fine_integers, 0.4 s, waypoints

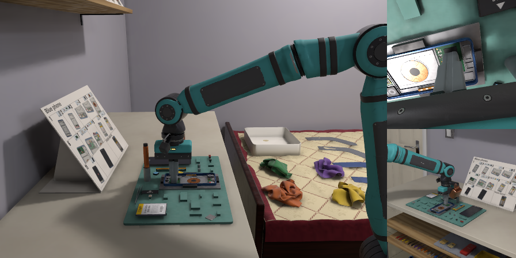R 681 -126 828, 1 0 -100, 100 8 0, 0. Base. Camera 538 821 1274, 8 -95 -29, -100 -8 -1
68143,-12563,82843,21215,23084,10,0,0,0,0

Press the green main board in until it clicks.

68195,-12520,83699,21227,23105,-19,49,0,11,-1
